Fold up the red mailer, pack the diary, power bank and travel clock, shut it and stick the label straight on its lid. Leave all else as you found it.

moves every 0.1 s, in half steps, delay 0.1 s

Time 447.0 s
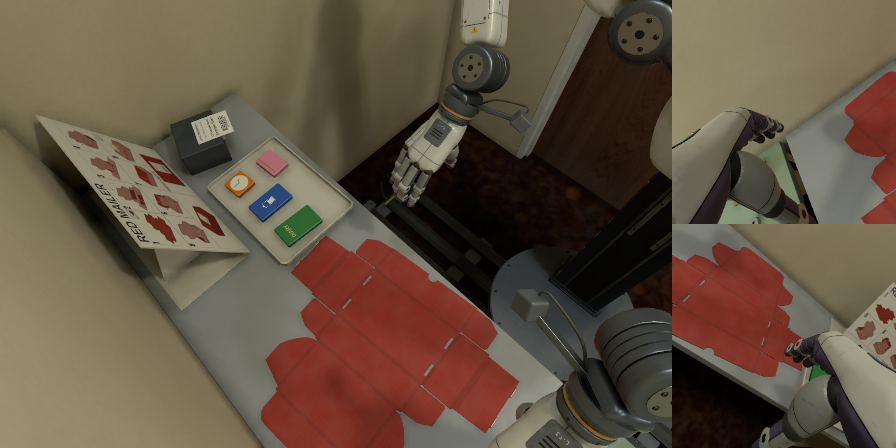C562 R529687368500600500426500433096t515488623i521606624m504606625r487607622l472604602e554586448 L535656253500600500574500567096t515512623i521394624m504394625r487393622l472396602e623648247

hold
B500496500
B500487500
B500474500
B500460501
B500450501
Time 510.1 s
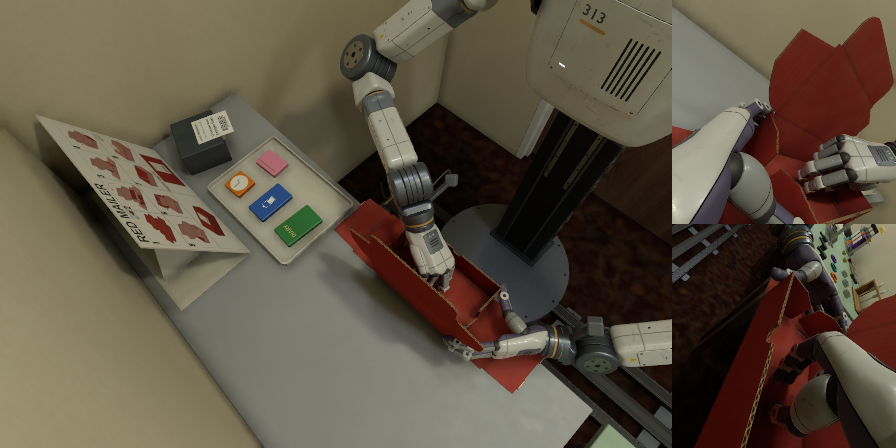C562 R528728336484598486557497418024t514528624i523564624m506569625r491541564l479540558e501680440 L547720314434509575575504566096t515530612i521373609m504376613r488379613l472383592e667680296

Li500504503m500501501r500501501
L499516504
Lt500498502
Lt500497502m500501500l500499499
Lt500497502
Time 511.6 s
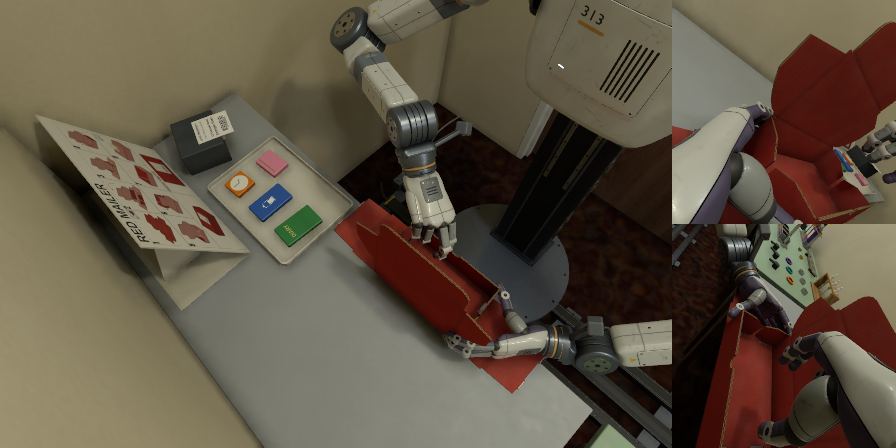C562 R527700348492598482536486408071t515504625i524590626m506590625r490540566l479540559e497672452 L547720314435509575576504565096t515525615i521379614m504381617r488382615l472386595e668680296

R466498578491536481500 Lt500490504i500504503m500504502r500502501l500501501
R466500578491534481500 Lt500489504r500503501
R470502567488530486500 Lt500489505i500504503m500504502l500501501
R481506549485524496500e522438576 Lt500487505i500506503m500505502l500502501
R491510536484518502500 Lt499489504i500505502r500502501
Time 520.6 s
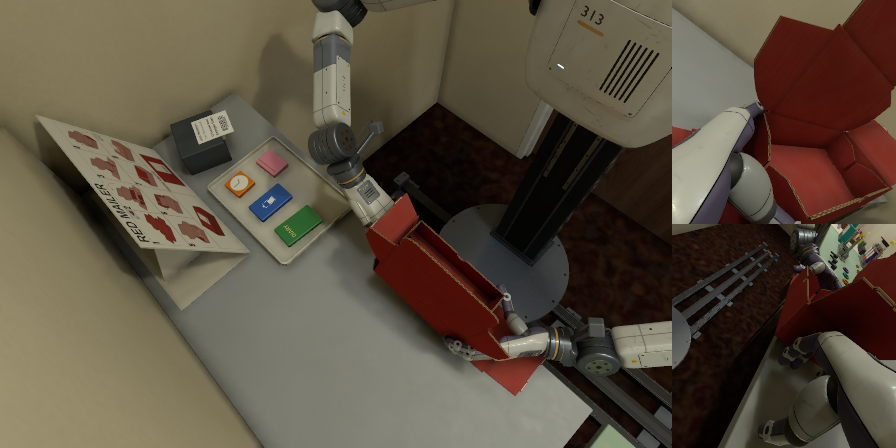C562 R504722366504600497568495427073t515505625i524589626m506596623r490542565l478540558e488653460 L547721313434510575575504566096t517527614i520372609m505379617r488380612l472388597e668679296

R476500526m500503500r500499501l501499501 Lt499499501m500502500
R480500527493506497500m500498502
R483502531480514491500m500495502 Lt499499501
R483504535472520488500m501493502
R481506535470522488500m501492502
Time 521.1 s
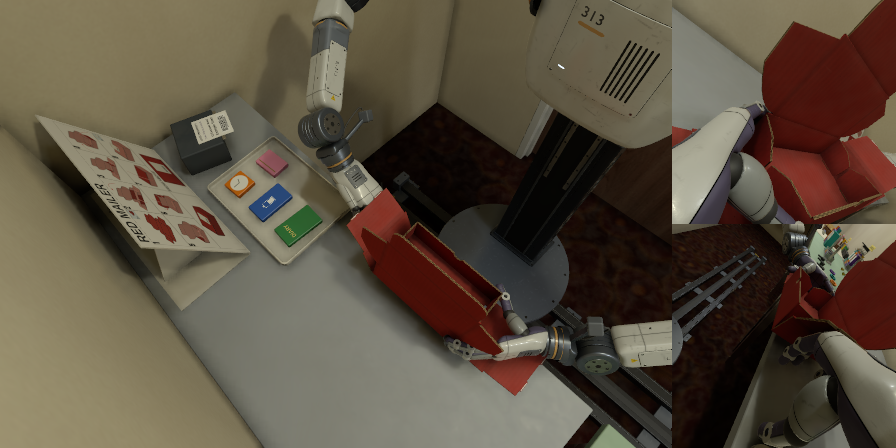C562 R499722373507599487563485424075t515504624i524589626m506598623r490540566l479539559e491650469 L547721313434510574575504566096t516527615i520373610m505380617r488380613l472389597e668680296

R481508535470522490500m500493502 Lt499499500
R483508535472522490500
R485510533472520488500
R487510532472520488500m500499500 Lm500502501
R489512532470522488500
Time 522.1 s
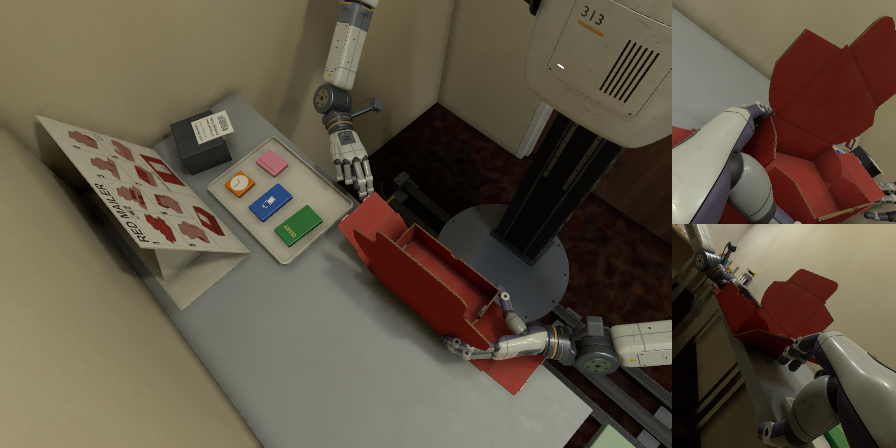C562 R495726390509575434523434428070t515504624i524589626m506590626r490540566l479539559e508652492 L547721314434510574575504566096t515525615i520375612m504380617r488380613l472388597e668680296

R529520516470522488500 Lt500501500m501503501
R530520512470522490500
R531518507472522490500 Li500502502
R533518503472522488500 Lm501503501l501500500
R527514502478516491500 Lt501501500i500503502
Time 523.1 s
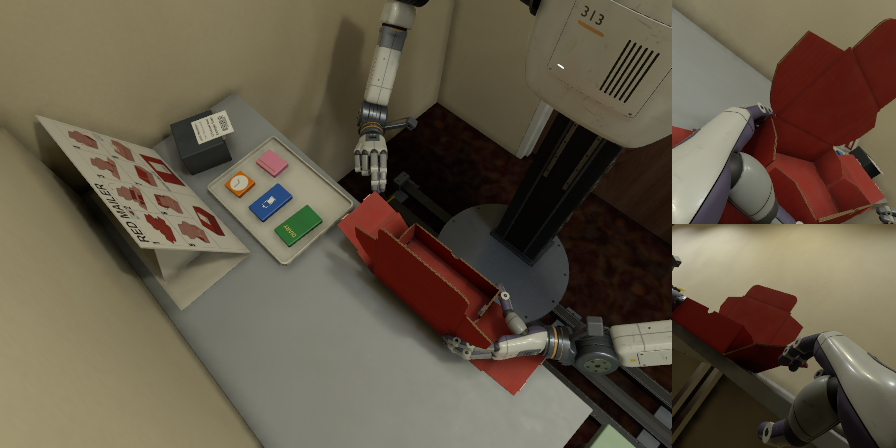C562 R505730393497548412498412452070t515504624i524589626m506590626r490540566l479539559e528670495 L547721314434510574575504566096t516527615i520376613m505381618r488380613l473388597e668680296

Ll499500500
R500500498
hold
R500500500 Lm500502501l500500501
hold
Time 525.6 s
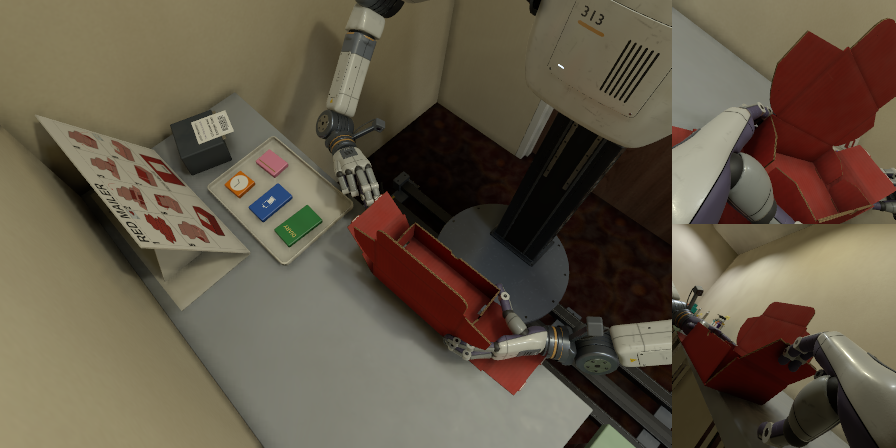C562 R500718375524553419515415449071t515504624i524589626m506589626r490540566l479539559e510666484 L547720314434509574575504566096t515526615i520377613m504380616r488381615l472388596e668680296

Lt500502499
R499498496500496500500 Lt500501499i500501501l500501501
R502490486500488500500 Lt500499500i500501500r500501500l500500501
R506482473502482502500 Lt500500499i500499499m500498499r500498499l500498499
R509480464504478501500 Lt500503498i500496497m500496497r500496497l500497497
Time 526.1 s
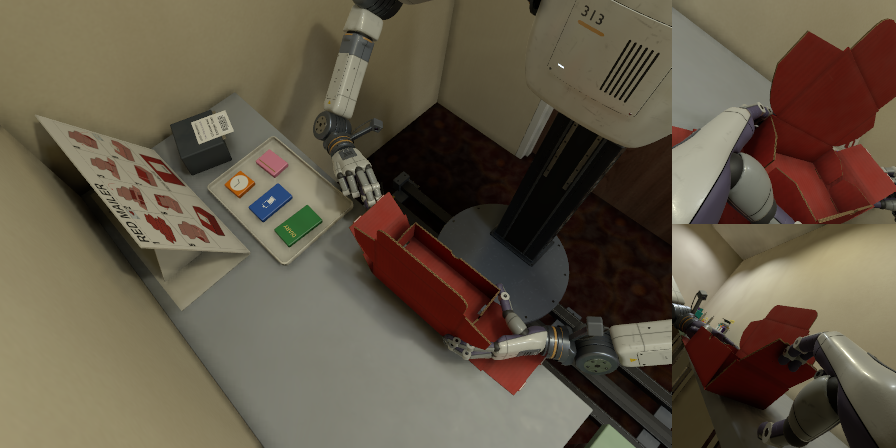C562 R501716373529553420518415450071t515504624i524589626m506589626r490540566l479539559e509666482 L547720314434509574575504566096t515527614i520377613m504380617r488381615l472387596e668680296

R510482462504476501500
R512486462502476500500i500501499 Lm500498498
R517490463502476500500 Ll499497497
R519496465502478500500 Li500501500l499496496
R521500464500480500500t500502500i500498500m500499500 Ll499496496
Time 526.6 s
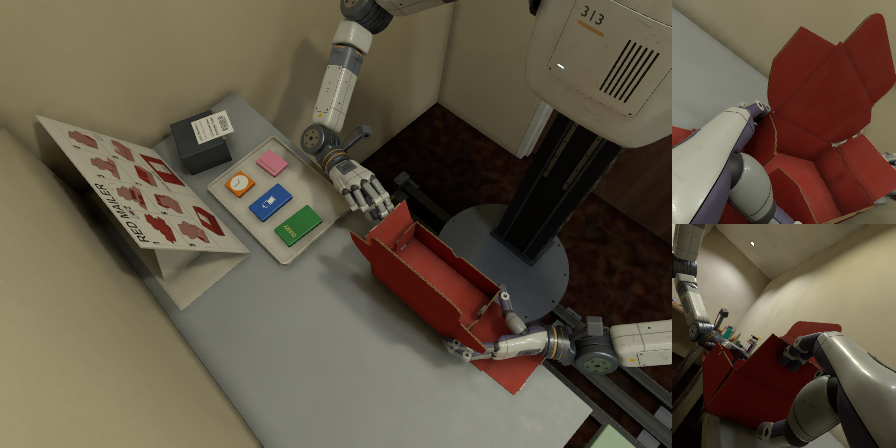C562 R505712365543556429529417452070t515504624i524589625m506589626r490540566l479539559e503668473 L547721314434510574575504566096t515531612i520372610m504376614r488378612l473387596e668680296

R521504464502484502500t500510500i499494500m500495499r500500499l500500499 Ll499496496
R515506469505490503500t501520499i499489500m500490499r500500497l500500497 Ll499497495
R507502481t499500500i500500501m500499500r500500499l501500500 Ll499497495
Rt500493500i501505501r500500501l500500501 Li501501501l500499497
Ri501507500l500500502 Ll499497496
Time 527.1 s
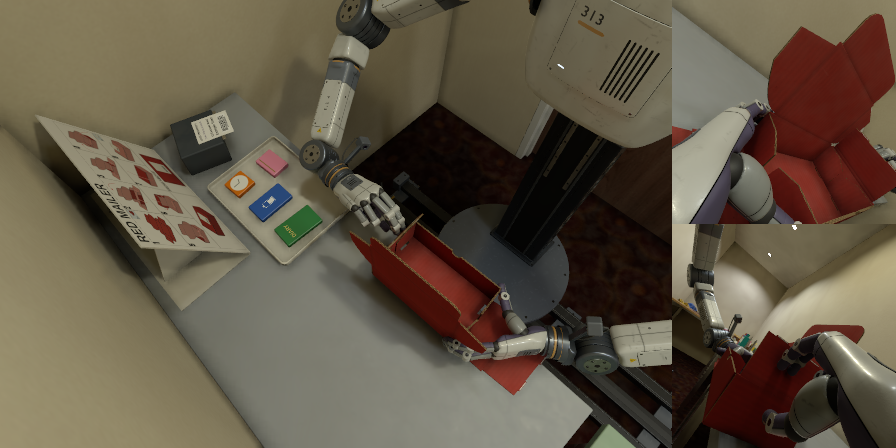C562 R510712357551557436536418455055t515514625i523582626m506584625r490540565l479539558e500671464 L547721314434510574575504566096t515531612i520373609m504376614r488377612l472384592e668680296

R498502498t500496500i500505500 Ll500499499
R499502496502498502500t500502500i500501500m500499500 Li500502501
R505502491505494503500t500510500i500496500m500496500r500500499l501500499 Ll500500501
R510502486507492505500t501518499i499491500m500492499r500500497l501500497 Ll500500501
R512504484507492505500t502527495i499486498m500486497 Ll500501502
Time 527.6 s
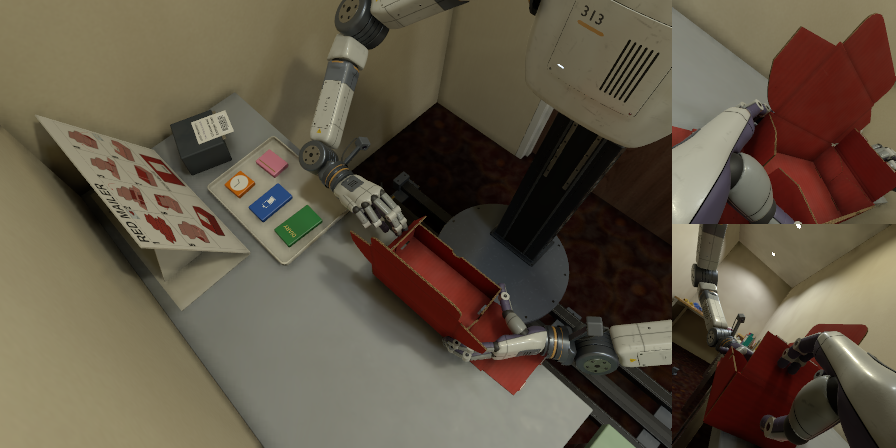C562 R511712357552560438538420454054t515514625i523583626m506584625r490540565l479539559e499670463 L547721314434509574575504566096t515531612i520374610m504376614r488377612l471383590e668680296

R514506486505494503500t502524494i499485498m500486497r500500497l501500497 Lt500499501
R512506486t499489501i501500500m500501501r500500502l500500502 Ll501501502
R510508486502498502500t498483504i501503502m500503503r500500502 Lt500498501i501501501m500501500r500502501l500500501
R510508486505498503500r500500502 Lt500492504i501504502m500503501
R510508486507498507500t500497501i501502501m500499501r500500502l500500501 Lt500486507i500507504m500504501r500502501
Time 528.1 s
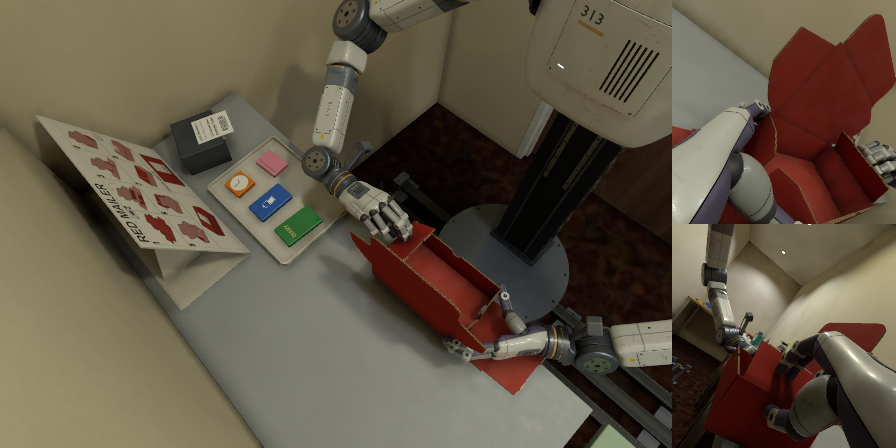C562 R514713354553563443542422453040t515520624i523574626m506575625r490540565l479539559e498670460 L547721314434510574575504566096t515531612i521373610m504377614r488378612l472383592e668680296

R510506488516498514500i501500500m500499500r500500501 Lt500488506
R507506491524498523500t500502500i500497499m500499500 Lt501492504m500503501
R505508491526498526500 Lt501492504r500501501
R505510491529498528500t500503499 Lt500492504m500502502l500501501
R505512493528498526500t500508499i499496500m500497500r500500499l500500499 Lm500502502r500502501
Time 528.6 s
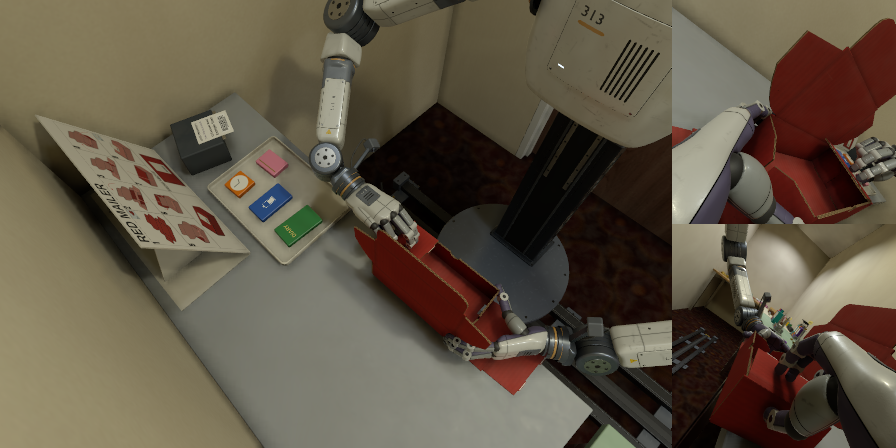C562 R516715352541580456555440442038t515520625i524573625m506573625r490540566l479539559e494665459 L547720314434509575575504566096t515524616i520378612m504379615r488380613l472383593e667680296

R503514493528498524500m500498500r500501498 Lt499495502r500502501l500502502
R503516495528498524500l501501498 Lt499498501i501500501m500500501l500501501
R503516495526498526500i500498499r500500498 Lt499500500i501499500m500499500r500501500
R501516496526498524500 Lt499500500
R499516496523498521500m500499500r500500499 Lt499501500i500499500r500499500
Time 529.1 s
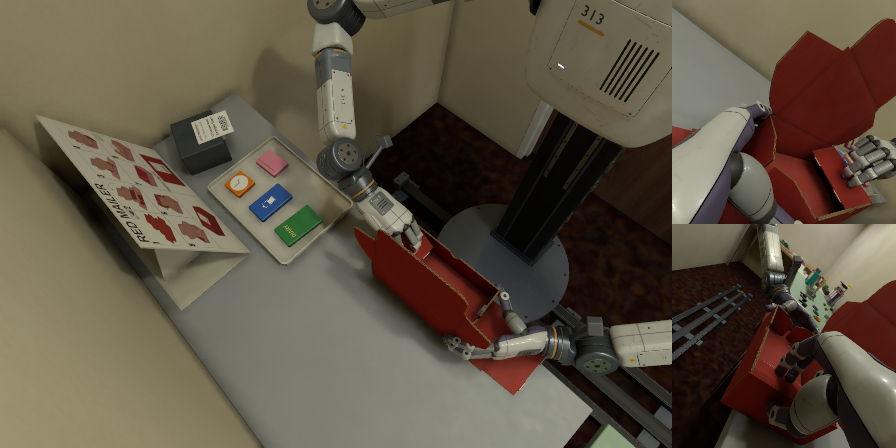C562 R516718352520596479567471432030t515526624i523570625m506571624r490541563l479540557e487654453 L547720314434509575575504566096t515526615i521377612m504379616r488381614l472385594e667680296

R498516498519500517500m500499500 Lt499501500r500499500
R498514500517500516500 Ll500499499
R496512501517500516500t501503499i500497500m500497500 Lt500500499i500501500r500501500
R496510501517500516500 Lt500500499
R498508500514500514500t500503499i500497500
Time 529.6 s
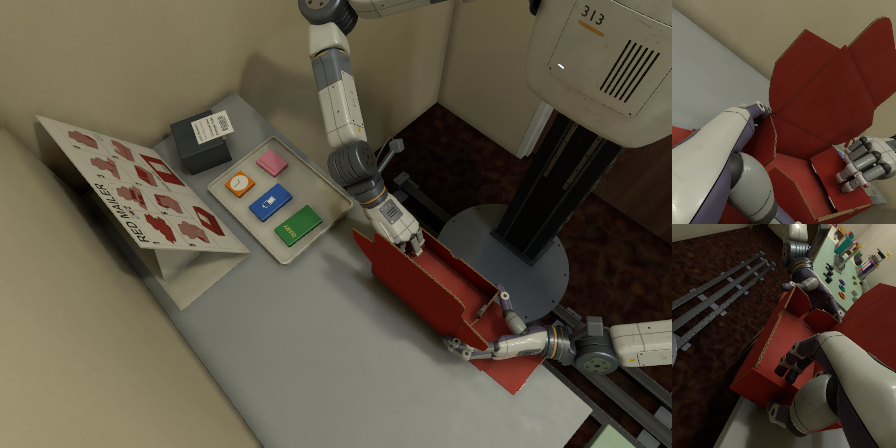C562 R516721352504600495570493429025t515529623i523569625m506569624r490541563l479540557e483648446 L547720314434509574575504566096t515526615i521375612m504378616r488380613l472385594e668680296

R498508500512498510500t500502500m500498500
Ri500498500 Lt500501500r500499500
R496504499502500502500i500498500
Rt500501500i500497500m500499500
Rt500502500m500498500 Lr500501500
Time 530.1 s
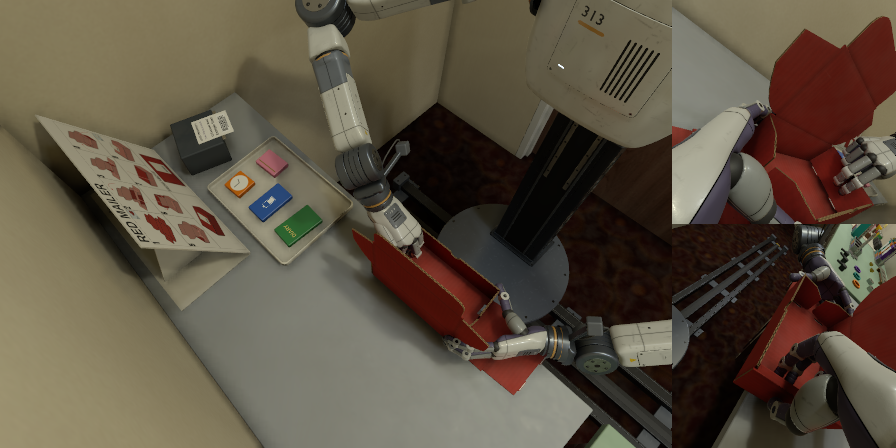C562 R515722352498600502570503429021t516531623i523567625m506567624r490541563l479540557e482646442 L547720314434509574575504566096t515528614i521375611m504378616r488379613l472385594e668680296

R498502498 L498502498500500500500t501500500
Rt500503500i500497500m500497500
Rt500504499i500496499r500500499l500500499 Ll499500500
Rt500506498i499495499m500497499 Lt499500500r500499500
Rt500507498i499495499m500496499
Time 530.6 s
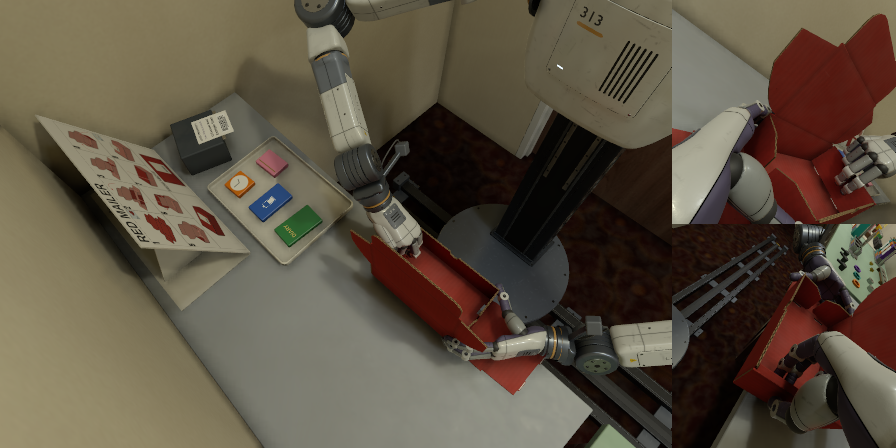C562 R515722352498600502570503429018t516532623i524565625m506565625r490541563l479540557e482646442 L547721314434511574575504566096t515528614i521375611m504378616r488380613l472385595e668680296

Rt501508498m500496499r500500499l500500499 Ll500499499
Rt501509498i500495499m500496499 Lr500501500
Rt501510497i500495499m500496499r500501499
R502502500503500504500t501512497i499494499m500495499 L500506502506500501500
R504506499507500507500t501512496i499494498m500495498r500501499l500500499 L500512502511502504500r500499500
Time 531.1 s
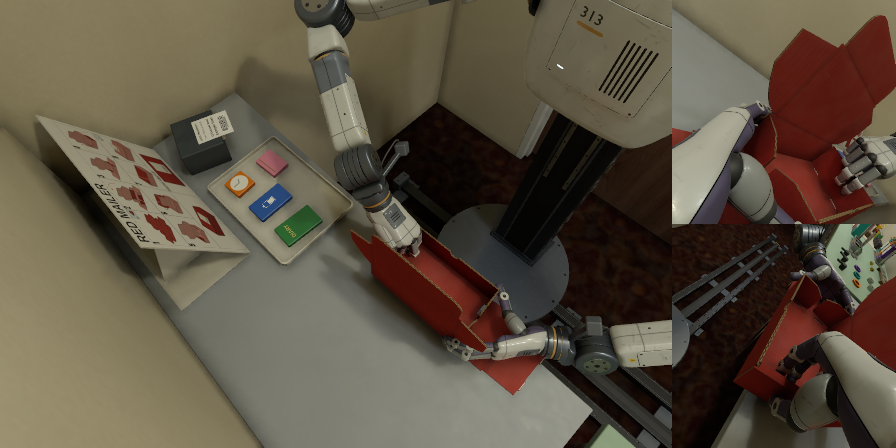C562 R515722353498600502570503429012t516535623i524562625m506562624r490541561l479540555e482646442 L547720314434510574575504566096t515528614i521375611m504378616r488380613l472387596e668680296

R504506499t501513496i499493498m500495498 L503514504513502504500t501500500
R500504500495500495500t502515495i499493498m500494498r500500499
R498504500490500487500t502516494i499493498l500501499 Lr500501500
R498504500488500486500t502517494i499493498r499500499
R500502498490500489500t502517494m499495498
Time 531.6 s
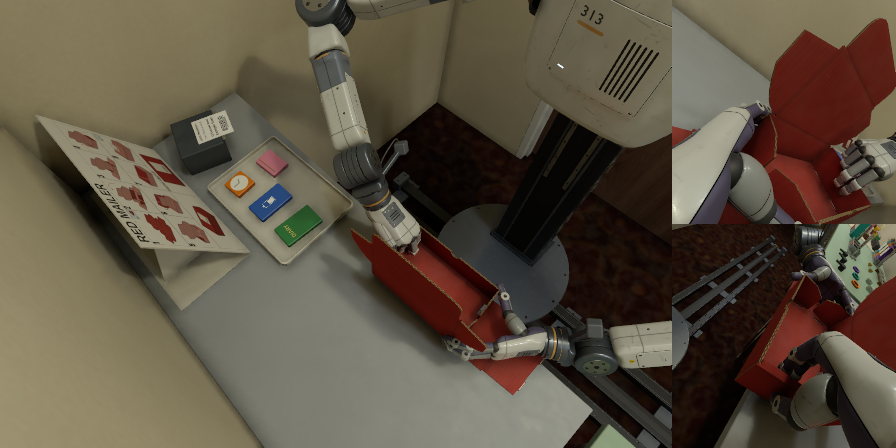C562 R515722353500600500570500429005t515538622i523558624m506558623r490541560l478540554e482646443 L547720314434508575575504566096t515528614i521375611m504378616r488380613l472387596e667680296

Rt502517494i499493498r500500499 Lr500499500
Rt503519493i499491497m500493497l501500499
Rt503520492r500501499
Rt503521491i499490496m500492496r500501499 Lr500501500
Rt503522490
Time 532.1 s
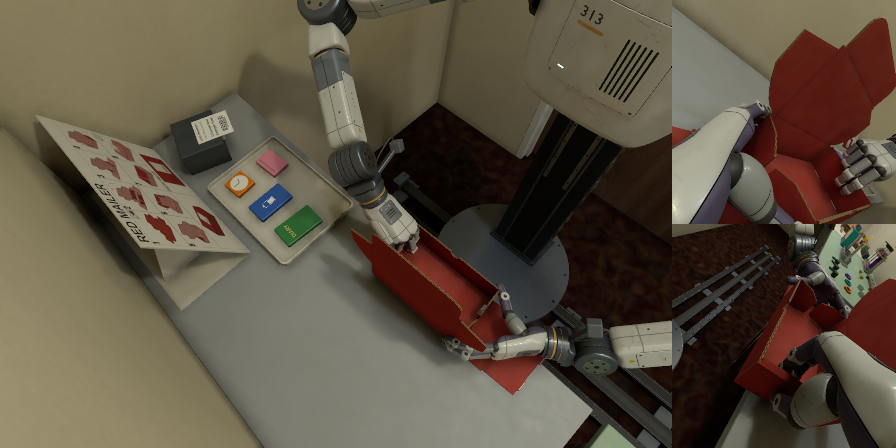C562 R515722353503600497570495428004t516539622i523558624m507558624r490542559l479541553e483647445 L547720314434508575576504565096t515528614i521375611m504378616r488379613l472387596e667680296

R503506495m499491496r500500498l500501499
R503510495500500502500t502519492i498491497m499493497r500501498
R503516495t502516494i498493498m499494498l500501499 Lr500499500
R503520495502500502500t502515494m499495498l500500499
R501524496504500501500t501513495i499494498
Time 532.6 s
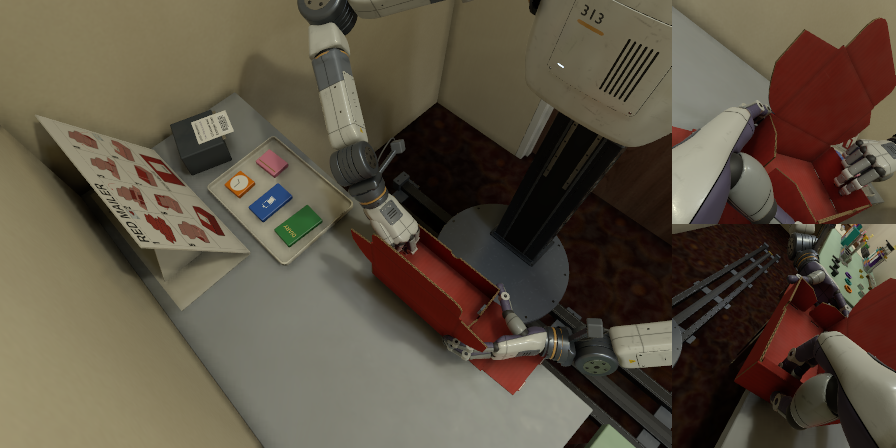C562 R515722353502600497569496428004t516538622i523557624m506557623r490543557l478542552e483647445 L547720314435508575576504565096t515528614i521375611m504378616r488379613l472387596e667680296

R501528496505500503500t501513496m500496498 Lr500501500
R502528498t501512496i499495498r499500499
R500532498504500501500m500497499
R500532500i499497499m500498500
Rt501513496i500497499r500500501 Lr500499500
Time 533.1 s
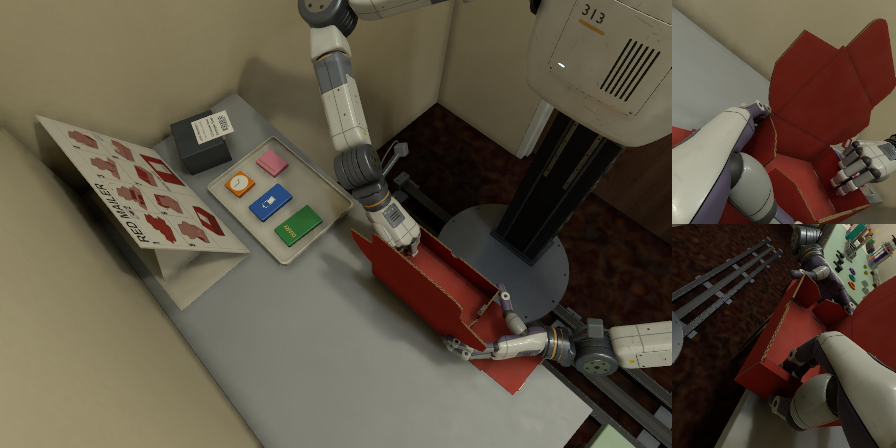C562 R515724353499600498569499428005t516536623i523555624m506556622r490543554l478542551e482648443 L547720314435508575576504565096t515528614i521375611m504378615r488380613l472387596e667680296

hold
Lt500501499i500503502m500499499r500497498l499492492
Li501503503
Lr500498498l499492492
Li501503502l499496496
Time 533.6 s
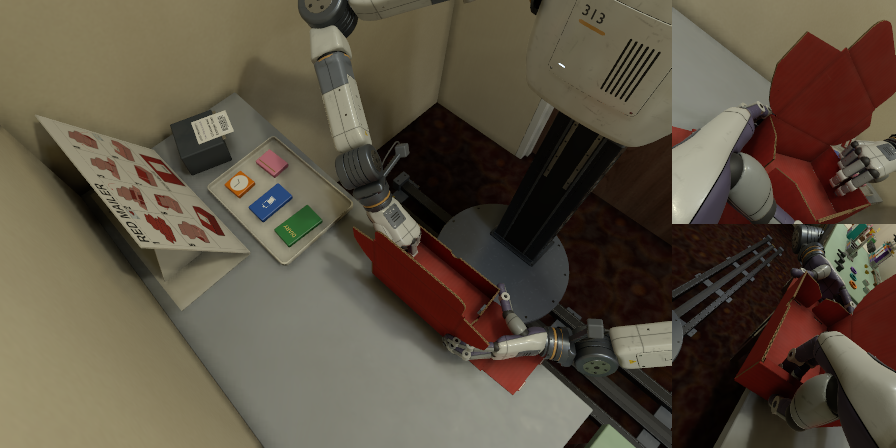C562 R515724353498600498570500428006t516535623i523555624m506556623r490543554l478542551e482648443 L547720314435508575576504565096t515529613i521376613m504377615r487377611l471381590e667680296

L498516502l500497496
Ll500499499
hold
R498526502 L498512502508498499500t500506495i500494495m500492493r500493494l499497496
R498522502 L499504504501492494500t500507493i500493493l499496495
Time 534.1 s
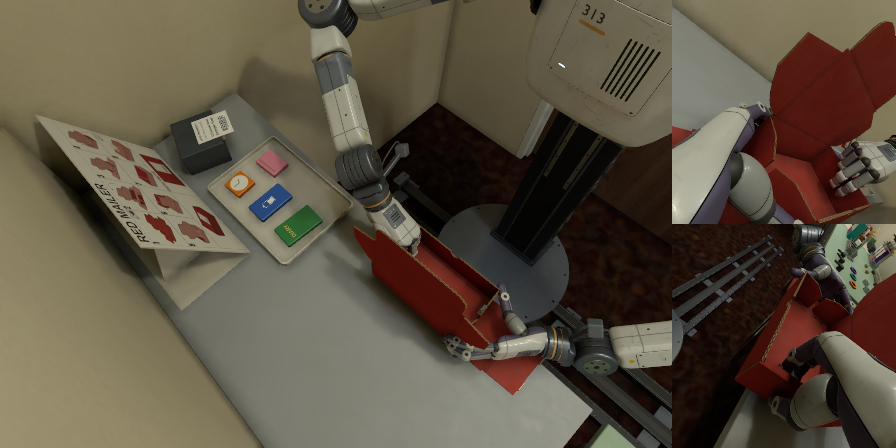C562 R515724353498600498570500428006t516535623i523555624m506556623r490543554l478542551e482648443 L547720314434508575576504565096t515530613i521377613m504377614r487376610l470378587e667680296

R499516504 L501498504496488490500i500493494l499496494
R499510504 L506496497i500497498m500499499l499496494
R498506502t500508498i500498500m500499500 L514494486l500499498
R500504502504500497500t500501500i500499500r500499500 L531490475l500499499
R500500502t500498500i500501500m500501500r500500499 L544486471500498500500i500501500l500499499
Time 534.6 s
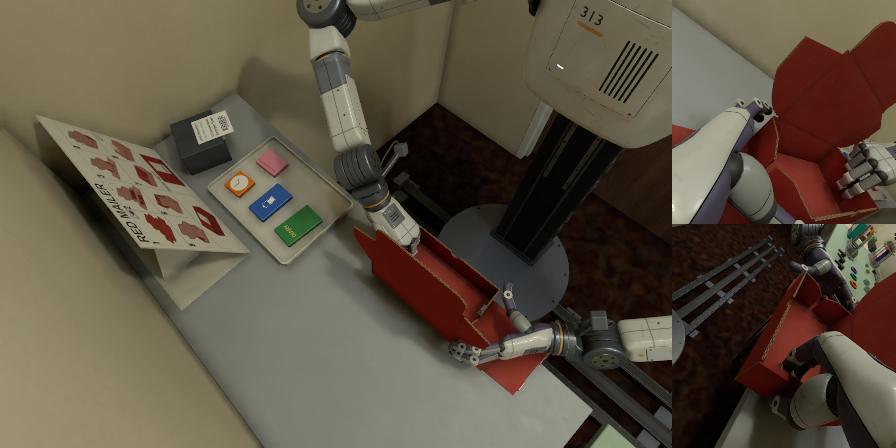C562 R515724353499600499570500428006t516536623i523556624m506557624r490544555l478542551e482648444 L548720313431513571572502569096t515536606i521369607m504370608r487369605l469375584e671679297

R500498502t500496500i500503500m500503500r500500499 L551486476496498499500
R500496502t500494500i500506500m500507500r500500501l500500501 L554490484486494498500
R500494500t500493500i500508500m500508500r500497503 L553498492467488495500
R500480500m500506501r500498505l501498505 L551506500452482493500
R502444500498504502500i500504501r500497505l501499503 L549508505446480492500
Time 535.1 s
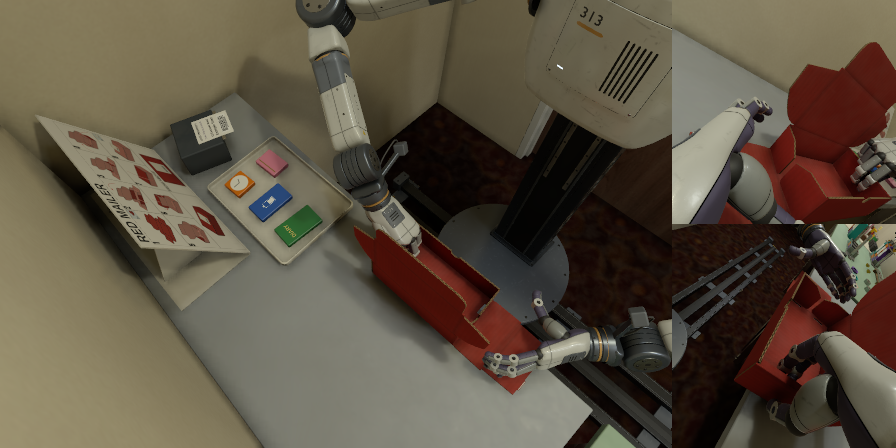C562 R515723353500600500570500428022t516528624i523564624m506564624r490541557l478541552e482647444 L563717307427527563567512573096t515536606i521371607m504370608r487369605l469375583e684671299

R508420489496506503500t499499501m500502501r500499507l501498505 L550512508446480492500
R528436461496506503500l501499504e489472471 L552516508446480492500
R546474434496506503500i500501500l501499504 L552522508444478492500
R551512423496508503500r500500502 L550532508444478492500
R543546435496508503500r500500502l500500501 L548540511446478490500
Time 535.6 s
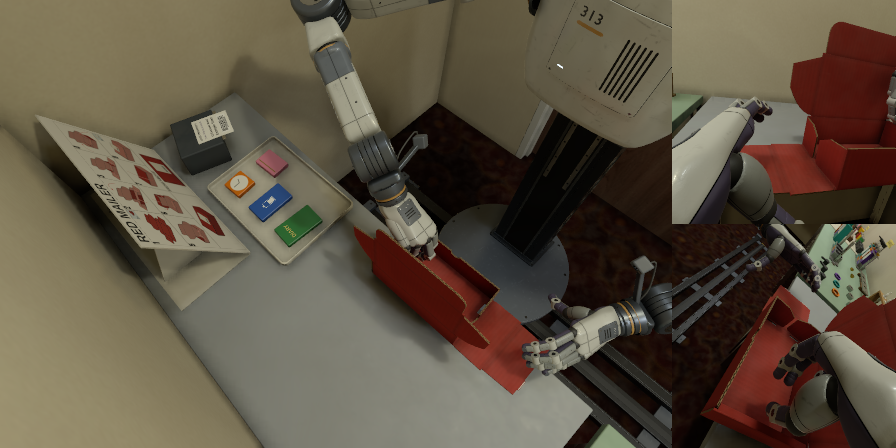C562 R522710343497600497566499425026t515526625i524567625m506567625r490540565l479539559e480641439 L577723308421556526555545570096t515536606i521371607m504370608r487369605l469375583e700676328

R525576464496506503500 L543544514446480490500
R508588489496506503500 L539546516446480492500
R500568500e511532494 L537548517446480492500
R498544502e506516497 L539548514446480492500e447518626
R500532500 L540546510446478492500e436516611
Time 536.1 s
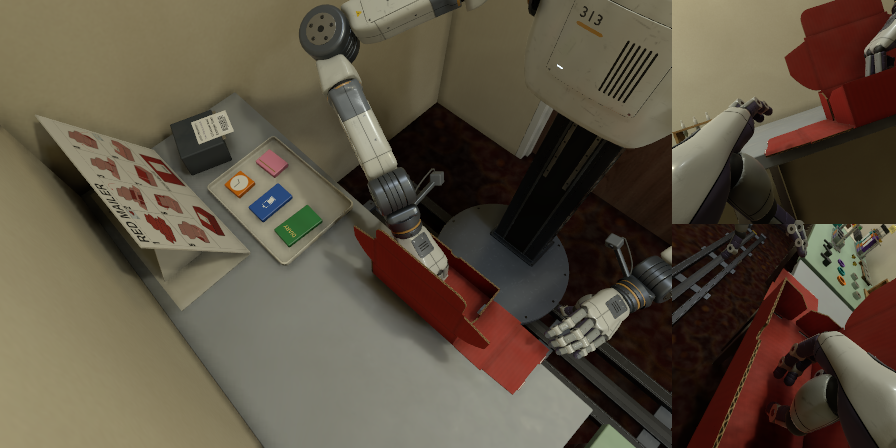C562 R526727336495600495562499421026t515526625i524568625m506567625r490540566l479539560e484652428 L588735310426564479548572549096t515536606i521371607m504370608r487369605l469375583e697682365

R500526500 L536540509452480491500e442512582
R500526502 L517522503473490494500e468508539
L502510498
hold
Rt501503500 L497502496
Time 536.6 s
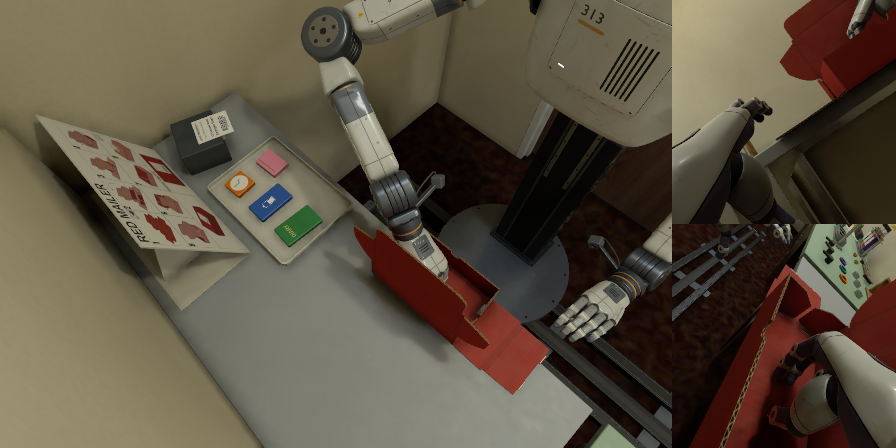C562 R527728336494600495562499421028t514524625i524567625m506567625r490540566l479539560e484653427 L595741310432558454547582533096t515536606i521371607m504370608r487369605l469375583e685685383

hold
hold
Rt501504500 Lt500499501i500501502
Lt500494507i501507508m501504505r500511506l500503504
Rt501505500i500501501 Lt502487512i502515513m502512511r500552509l502524518
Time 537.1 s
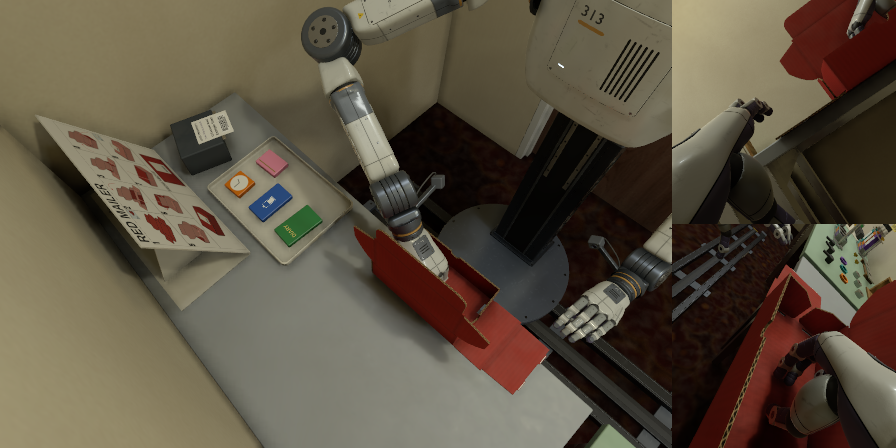C562 R527728336494600495562500421028t514524625i524567625m506567625r490540566l479539560e484653427 L595741310432558455547582533096t515536607i521371608m504370608r487370605l469375583e686685383

Rt502505499 Lt500481513i502523514m502518513r501583482l506566516
Rt502506499 Lt501483510i501514508m502518511r502570456l509579483
Li500509504m501512506r502533459l507554460
Rt502507499 Lt500495502m500506503
Lt499498501i500502501r501501493l501502484
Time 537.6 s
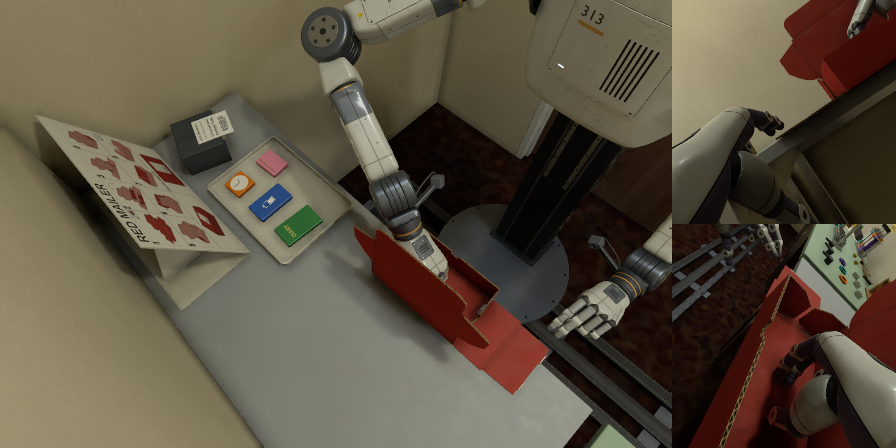C562 R527728336495600495562499421028t515524624i523567625m506567625r490540566l479539560e484653427 L595741310432558455547582533096t516514622i523392623m506391624r489459574l478460577e686685383

Rt502508499 Lt499497501i500503502m500504501r500500496l501500493
Ri501502500 L491526491495500509500t499486501i500517501m500513500r500500497
L479556483487500520500t500488501i500515501e453550457
Rt502508499 L463554467482500525500t500489500i500510499m500512500e448560425
Rt502508499i500501501 L448530449482500525500t500493500i500499500m500504500e449556405
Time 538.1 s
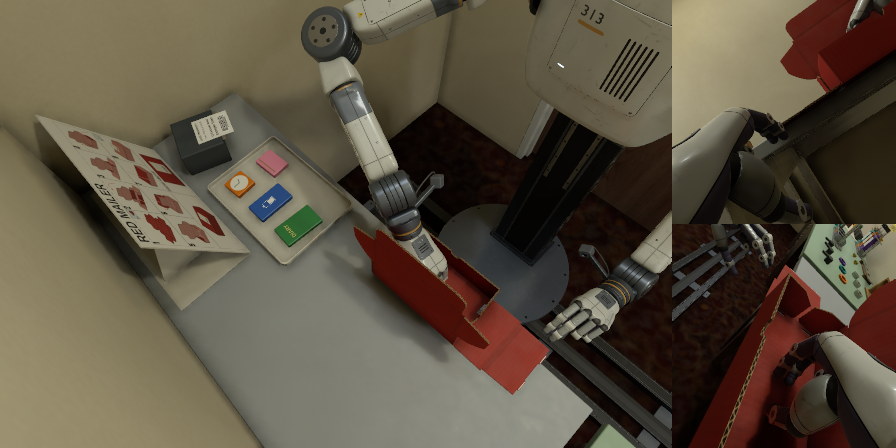C562 R526728336495600495562499421028t515525624i524568625m506567625r490540566l479539560e484653427 L592748308427548452539588528078t515500624i523410625m506405625r490460566l479461560e681690379

L456492454489504518500t500498500i500501500e483528420
Rt501507499i499499500m500499500r500501499 L482458472497508505500t500499500m500502500e529496455
Rt501510498i499497499m500496499r500500497l501501498 L500438484501522496500m500502500
Rl501500497 L504432485503536493500
Rr500500497l501500497 L498430484505548491500
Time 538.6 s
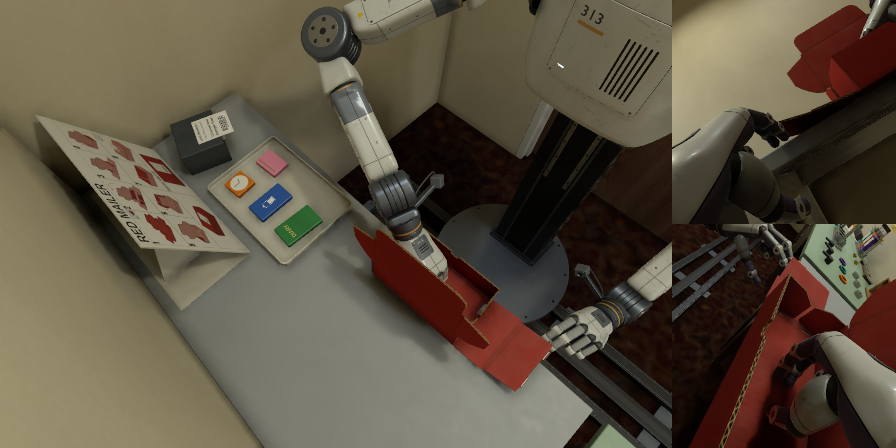C562 R526728336495600495562499421027t515525624i524568625m506566625r490540565l479539559e484653427 L585741301419537455532593519070t515496624i523411625m506411625r490460566l479461560e682694361

Rt501508499r500500497l500500497 L489428483504554489500
Ri500498500m500501500r500500497 L476428488502560490500
Rr500500497l500500498 L462428490502564488500
Rt501508499r500501498l500501498 L451438495500564486500i500498500
Rt501507499i500499500 L439446499498564486500
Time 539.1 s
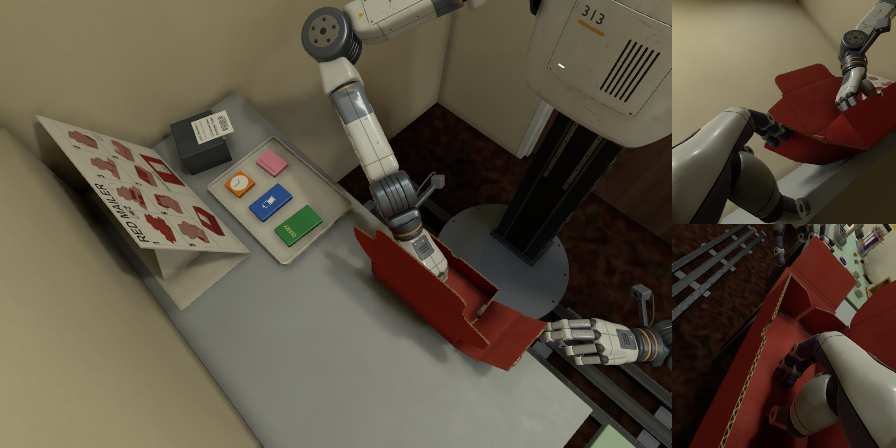C562 R526728336494600495562499421026t514525624i523566625m506564624r490540560l479539554e484653427 L580720300412547506547588497069t515496624i523412625m506411625r490460566l479461560e696679325

Rr500502499l500501499 L432456506498562486500i501497500
L431470513496556488500
L436484518497548494500
Rr499500501l500500501 L441496523500542498500t500498500i500501500m500502500
L451502524500530498500t500494500i500502500m500503500
